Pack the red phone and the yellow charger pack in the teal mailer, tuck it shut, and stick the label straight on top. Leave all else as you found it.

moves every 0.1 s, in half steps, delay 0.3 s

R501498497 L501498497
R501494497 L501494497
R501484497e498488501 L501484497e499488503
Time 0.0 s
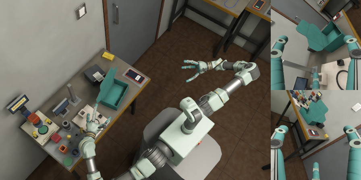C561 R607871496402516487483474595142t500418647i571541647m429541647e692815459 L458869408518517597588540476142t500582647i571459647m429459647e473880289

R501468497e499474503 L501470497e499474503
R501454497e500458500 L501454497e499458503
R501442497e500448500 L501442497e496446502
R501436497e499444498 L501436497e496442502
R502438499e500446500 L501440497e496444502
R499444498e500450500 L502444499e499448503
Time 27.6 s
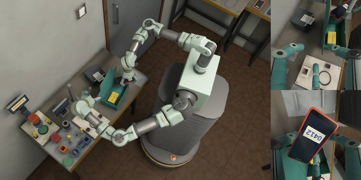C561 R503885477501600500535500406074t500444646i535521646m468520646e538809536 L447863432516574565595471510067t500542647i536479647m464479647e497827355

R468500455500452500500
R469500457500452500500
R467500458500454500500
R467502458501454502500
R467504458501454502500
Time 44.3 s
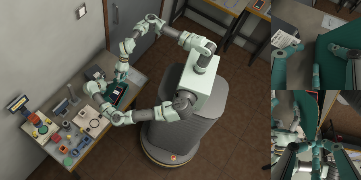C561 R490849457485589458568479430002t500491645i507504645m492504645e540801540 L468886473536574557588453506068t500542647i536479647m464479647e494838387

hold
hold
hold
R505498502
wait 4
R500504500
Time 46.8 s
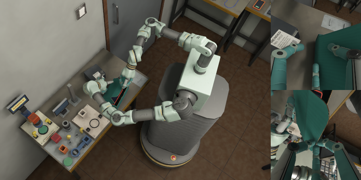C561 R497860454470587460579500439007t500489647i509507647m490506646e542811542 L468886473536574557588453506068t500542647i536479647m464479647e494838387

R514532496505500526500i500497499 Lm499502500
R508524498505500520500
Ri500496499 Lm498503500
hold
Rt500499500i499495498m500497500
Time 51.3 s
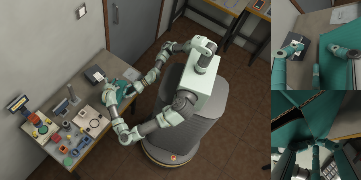C561 R500893453419541458557538428005t500489647i509506647m491505647e579867540 L473885471494564576600509500067t500541646i536479647m463479647e507853364

R521486493t500502499 L511510495513500533500
R514484496 L509508496512500532500t500502500
R508484498 L508508498513500529500t500502500
R505484497 L505508497513500527500
L504506498t500502500
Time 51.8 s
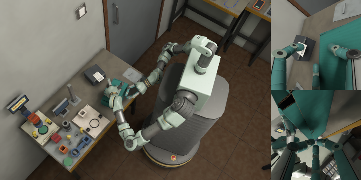C561 R505891451419541458557538428006t500488647i509506647m491505647e582869539 L474887470480552583594533503068t500542647i536479647m463479647e515860358

L502504499503498512500
hold
hold
hold
R501488502t500504500i496497500m504498500 L500490500t500497500i496502500m504502500
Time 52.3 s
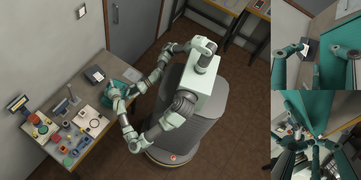C561 R506889450419541458557538428005t500489646i509506647m491505647e581869539 L475887470473543586589545505068t500542647i536479647m463479647e521865356

R500480504500498500500i495497500 L498480501499502503500t500488500i490506500m511506500
R491476519500496491500t500504500m505497500 L486468504496510511500i490506500
R484476536498494481500t500501500i498499499m502499499 L475464507495518518500t500497500i496503499m505502499
R474480554498492472500t500504498i494496496m506497496 L463468511492524526500t500487496i483510493m517510493e447450509
R470486564497490466500t500505498i493496496m506496496 L456478514494528529500t500496499i496503499m505503498e446450516
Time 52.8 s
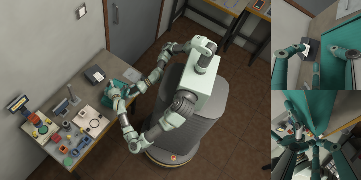C561 R505888451420541457558538428001t500492647i507504648m493504647e581869540 L475886470473543586588547505055t500536647i530482647m469482647e522865356

R468490568497488464500 L452486516492530530500t500486496i485509494m516509494e449454524
R467490571497488464500m506497497 L450492516492530530500t500503502i506496503m494496503e453460533
R467488571497488464500 L452496520492528530500e462472542
R467488571498488463500 L455500523493528532500
R468490568498488463500e447352529 L458506524493530532500t500503501
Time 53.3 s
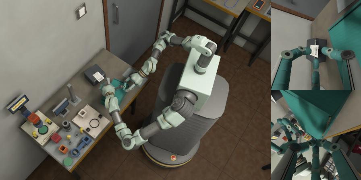C561 R499885462433556451569523432000t500492647i506504647m493504647e572852551 L466881472481543588577562486023t500522644i516491643m484491643e512856358

R468490568497488464500e442342514 L459514521493530532500
R468490563497490466500e449368499 L468522517494528529500
R468488559497492470500e464410493 L477528513495526527500
R475490547497494475500e481464491 L486528509495522522500
R485490534498494481500e490494493 L493524503496518520500
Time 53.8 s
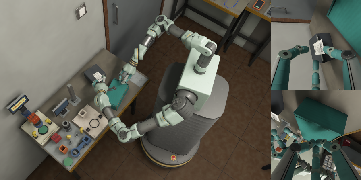C561 R493885477455570445579502439000t500493647i506504647m494504647e563823560 L456883477490545589556576468041t500529647i525486646m475485646e505852367

R493492519499494487500e498510496 L496516502496512515500
Re498514496
hold
L504498498
hold
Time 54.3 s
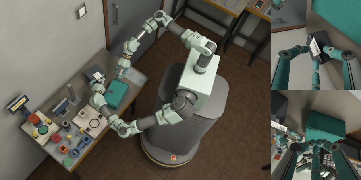C561 R488883486468575442581489442000t500493647i506504647m494504647e559812560 L453889479496547588539582459041t500529647i525485646m475485646e505854376

hold
hold
Rt500503498m505497497 L501498511
L501498522
L501496535
Ri494497497 L501498539
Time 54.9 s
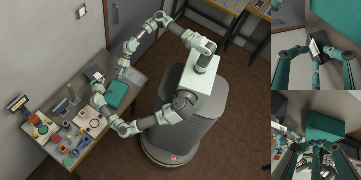C561 R488883486469575442581489442000t500493647i506504647m494504647e559813560 L453889479496547588539582458041t500529647i525485646m475485646e505855376

L501498539
L500498533
L501496522
hold
hold
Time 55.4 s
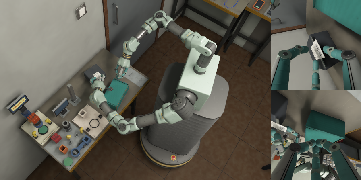C561 R488883486469575442581489442000t500492647i506504647m493504647e559813560 L453890485496547588539582458041t500529647i525485646m475485646e504855382

Ri495497497
hold
Lt500496500i497502500m503502500
Lt500495500
L505496496t500495500i497502500m503502500
Lt500495500i497502500m504502500
L506498495t500495500i497502500m503502500
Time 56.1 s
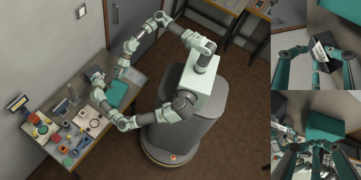C561 R488883486469575442581489442000t500492647i506503647m493504647e559813560 L453890488496547588539582458040t500528647i524486646m476486646e504854385

L506498495t500495500i497502500m504502500
L506498495t500495500i497502500m504502500
L506498495t500495500i497502500m504502500
Lt500495500i497502500m504502500
L506496495t500495500i496502500m504503500
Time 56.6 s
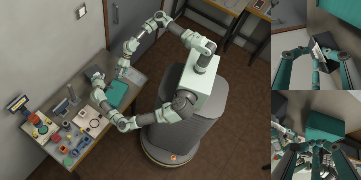C561 R488883486469575442581489442000t500492647i506503647m493504647e559813560 L453890487496547588539582458027t500520647i520489646m481489646e504855384

L506496495t500495500m504503500
Lt500495500i496502500m504503500
L505498496t500495500i496502500m504502500
L505498496t500495500i496502500m504502500
L506496495t500494500i496503500m504502500
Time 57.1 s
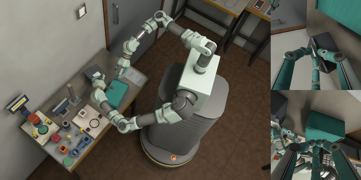C561 R488883486469575442581489442000t500492647i506503647m493504647e559813560 L454890487496547588539582458014t500512647i515491646m486492646e504855383

Li496503500m504503500
Lt500498499i495504500m500501500
L504498498499500498500t500494496i494504496m505504496
Lt500490494i490506493m510507493
Lt500486492i488507491m514510490
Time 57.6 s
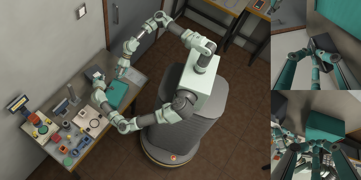C561 R488883486469575442581489442000t500492647i506503647m493504647e559813560 L455890486496547588539582458006t500508648i512493648m491494647e505855381

L504494498i490507493
L503488497499500498500i492507494m511511492
L505482496497500497500
Rm504497497 L505474496493500494500
L506470495492500493500i490507494m511509493
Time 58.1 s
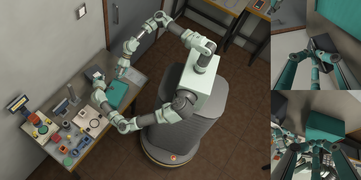C561 R488883486469575442581489442000t500492647i506503647m493504647e559813560 L455890486496547588539582458000t500506647i507494645m493494646e504855382

L506464495491500491500
L507460492490500492500
L512454488488498488500
L522450481488494488500
L541464461489484490500
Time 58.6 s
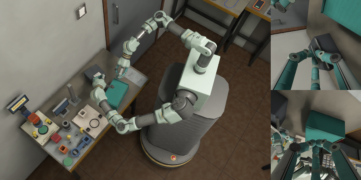C561 R488883486469575442581489442000t500492647i506503647m493503647e559813560 L455885485498551586543578455000t500506647i507494645m494494646e502851380

L563480442493474494500
L579494428497466497500
L588498424501464497500
L588500424502462499500
Rm505497498 L582500429502464499500
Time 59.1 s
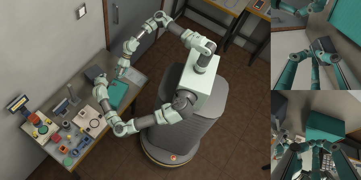C561 R488883486469575442581489442000t500492647i506503647m493503646e559813560 L461878479495558581552571452000t500506647i507494645m494494646e499844370

L565498446502470499500
L546498461502478499500
Rm505497497 L526498479
L513498490
hold
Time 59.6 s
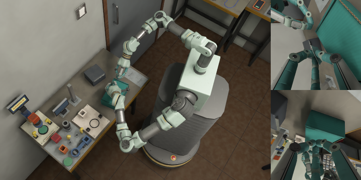C561 R488883486469576442581489442000t500492647i506503647m493503647e559813560 L478879463475558577563570467000t500506647i507494645m494494646e510849350

hold
hold
R492500488 L506502499498500501500
R483500477 L512506497497502503500
R473502466 L515510495
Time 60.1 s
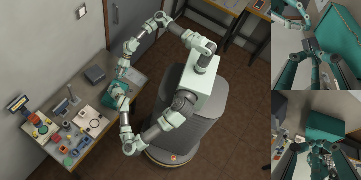C561 R488883486469576442581489442000t500492647i506503647m493503647e559813560 L480879461471558576565570471000t500506647i507494645m494494646e513850347

R471502465500502500500 L517512494497502503500
R471504465 L515512495496502502500
R472504464 L515512495
R481506463 L515516495496500502500
R490506460e472504469 L515520495
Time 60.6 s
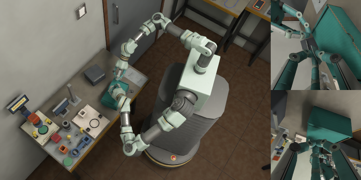C561 R484884481469576442581489442000t500492647i506503647m493503647e555814556 L482880460471559576563571469000t500506647i507494645m494494646e514851347

R496508458e476502472 L514522496
R499510459500500500500e475502470 L512520497
R498510457 L510518498
R497510460 L508512498
R495512460
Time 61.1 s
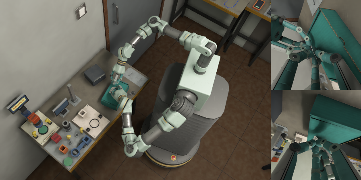C561 R479886473469576442580489442000t500492647i506503647m493503647e549815549 L485884459470560574563571468000t500506647i507494645m494494646e516853346

R495514465
R497514475
R500514487i496497497
R505518496
R505520497
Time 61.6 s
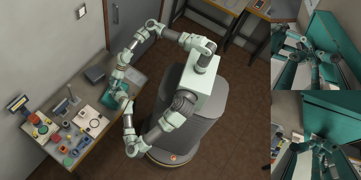C561 R478889465469576442580488442000t500492647i506503647m493503647e544816543 L486887459470560574563571468000t500506647i507494645m494494646e518855346

R505518497
Rt500514492i484490488m518490487 L501494502
Rt500524483i472483474m531483473
Rt500530478i466480465m536480464
hold
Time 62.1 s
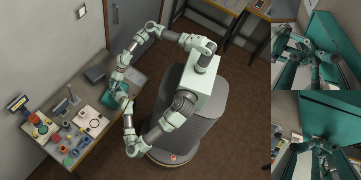C561 R477891463469575442580488442000t500492646i505503646m492503647e543818541 L486888458470560574563571467000t500506647i506494645m493495646e518855346

Lt500491495i493506495m509506494
Lt500497498i498502498m503502498
Lt500501500i501500500m499500500
Lt500502500i502499500m498499500
R508512498m536482465 Lt500502500i503498500m497498500
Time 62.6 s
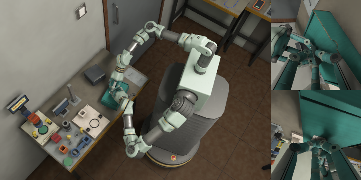C561 R477891463469575442580488442000t500494646i503503645m493501646e543818541 L486888458471560574563571467000t500506647i506494645m493495646e518855346

Lt500502499i504498500m496497500
Lt500508499i509496501m494497501
Rm536481465 Lt500508498i507498501
Lt500507498i504500501m496499501
Lt500504498
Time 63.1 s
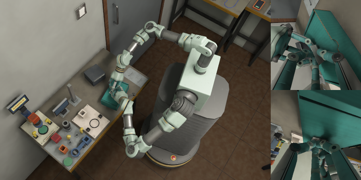C561 R477891463469575442580489442000t500494645i503503645m494502646e543819541 L486888458470560574563571468008t500512648i509492645m490493646e518855346

Lt500501499
L506496499t500499499
Lt500498500
Lt500497500
L507496497t500497500
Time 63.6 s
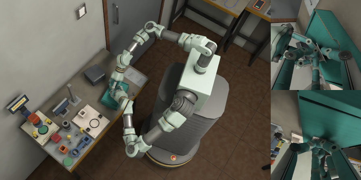C561 R477891463468575442580489442000t500494645i503503645m494502646e543819541 L486887459470560574563571468022t500522646i515491646m485492647e518855346

Lt500497500
Lt500497500
Lt500497499
L506498499t500497499
hold
